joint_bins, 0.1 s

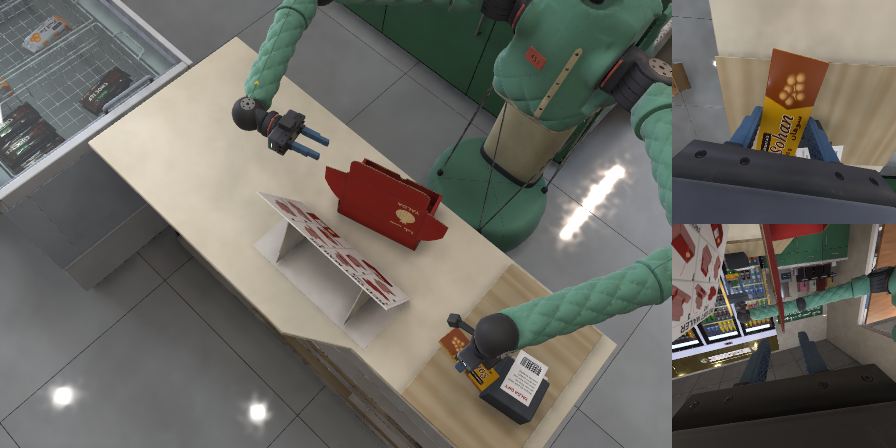R joints 88 52 -88 79 -2 78 85, 854 -250 263, -26 97 0, -96 -26 -9, 40. L joints 108 39 -113 71 -74 84 -71, 964 357 143, 1 1 -100, -99 16 -1, 57. Torso joints 605. Base. Camera 1446 279 1499, -34 -26 -90, -69 72 5

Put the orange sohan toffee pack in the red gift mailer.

128 128 128 128 128 128 128 92 133 135 127 146 127 127 146 109 128 128 128 128
